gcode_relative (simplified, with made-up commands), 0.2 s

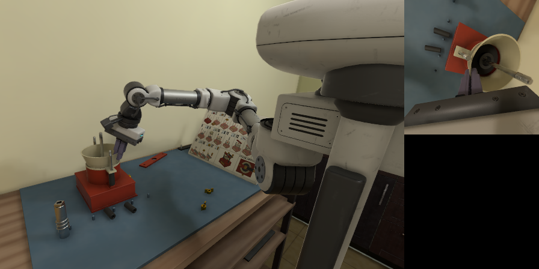R 725 169 1067, 27 19 -95, 79 52 32, 3. Base. Camera 90 435 1362, 65 -69 -30, -71 -70 7

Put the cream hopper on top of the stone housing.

G91 G1 X0.0 Y0.4 Z-0.2 A0.3 B0.1 C0.0 S0.2
